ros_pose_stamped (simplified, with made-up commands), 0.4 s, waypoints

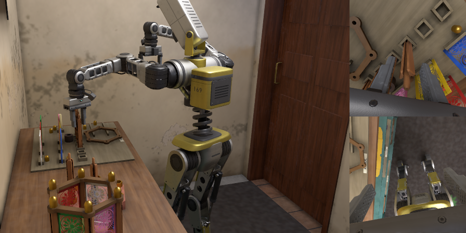R 341 9 331, 0 0 -100, 0 -100 0, 110. L 306 451 138, 0 0 -100, -12 99 0, 40. Base. Camera -1016 1147 633, 68 -67 -30, -69 -72 3
right_pose: {position: {x: 0.3414, y: 0.0090, z: 0.3311}, orientation: {x: 1.000, y: 0.000, z: 0.000, w: 0.000}}
right_gripper: {position: 0.1100}
left_pose: {position: {x: 0.3057, y: 0.4512, z: 0.1383}, orientation: {x: 0.060, y: -0.998, z: 0.002, w: 0.002}}
left_gripper: {position: 0.0402}
base: {forward: 0.0000, left: 0.0000, turn_left: 0.000}

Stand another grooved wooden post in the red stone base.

right_pose: {position: {x: 0.3413, y: 0.0089, z: 0.3311}, orientation: {x: 1.000, y: 0.000, z: 0.000, w: 0.000}}
left_pose: {position: {x: 0.3056, y: 0.4512, z: 0.1349}, orientation: {x: 0.060, y: -0.998, z: 0.002, w: 0.002}}
left_gripper: {position: 0.0002}
